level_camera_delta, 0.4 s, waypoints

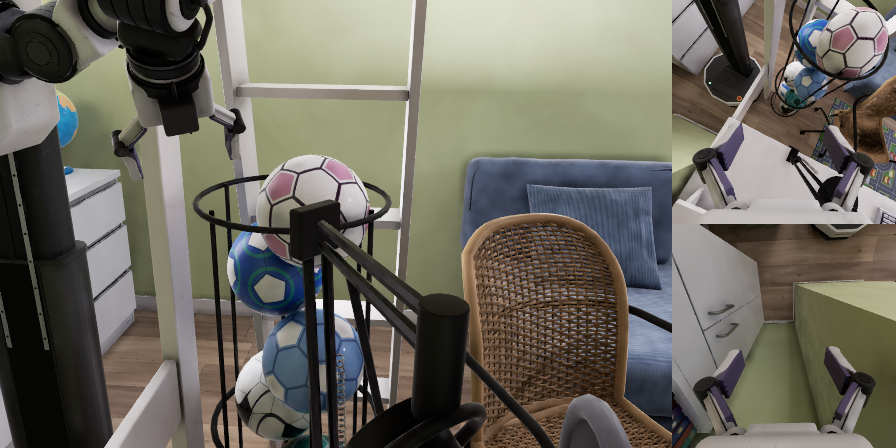R -1179 188 371, 0 100 0, 100 0 -9, 96. L -168 135 601, -9 80 59, 93 -15 34, 96. Camera 1366, 0 33 95, 100 -1 0

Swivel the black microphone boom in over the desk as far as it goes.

done
